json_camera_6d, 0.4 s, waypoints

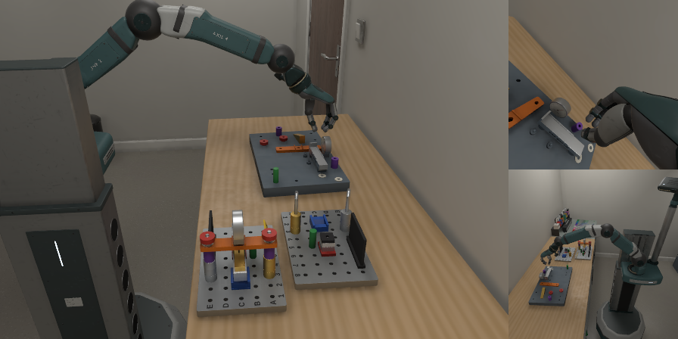R 192 -126 1178, 6 90 43, 99 -10 8, 13, tips 15 33 125, 21 60 125, 4 61 125. Base. Camera 596, -2 -89 -46
{"arm": {"position": [0.192, -0.126, 1.178], "rotation": [-0.116, -0.417, 0.901, 0.992, -0.100, 0.081], "gripper": 0.013, "thumb": [0.015, 0.033, 0.125], "index": [0.021, 0.060, 0.125], "middle": [0.004, 0.061, 0.125]}, "base": [0.000, 0.000, 0.000]}

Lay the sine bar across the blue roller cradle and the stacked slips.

{"arm": {"position": [0.193, -0.124, 1.181], "rotation": [-0.116, -0.419, 0.901, 0.992, -0.100, 0.081], "gripper": 0.020, "thumb": [0.015, 0.027, 0.125], "index": [0.021, 0.068, 0.126], "middle": [0.005, 0.068, 0.125]}, "base": [0.000, 0.000, 0.000]}
